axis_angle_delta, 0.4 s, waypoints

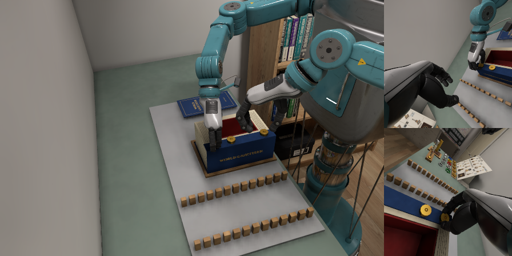R 532 53 127, 0 0 -100, 33 95 0, 21, tips 10 30 123, 23 61 124, 9 71 126. L 483 228 311, 0 0 -100, -90 43 0, 35, tips 16 -22 124, 24 -72 126, 7 -72 125. Base. Camera 756 698 748, -18 -75 -64, -96 28 -5

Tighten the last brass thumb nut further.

right position: 0.1 -0.1 -0.1; rotation: 0.02 0.01 -1.00 10.4; gripper: 0.5; thumb: 1.2 3.3 -1.4; index: -0.1 -0.9 -0.3; middle: -0.3 -2.5 -1.0
left position: 0.0 0.0 0.0; gripper: 3.5; thumb: 0.0 0.0 0.0; index: 0.0 0.0 0.0; middle: 0.0 0.0 0.0
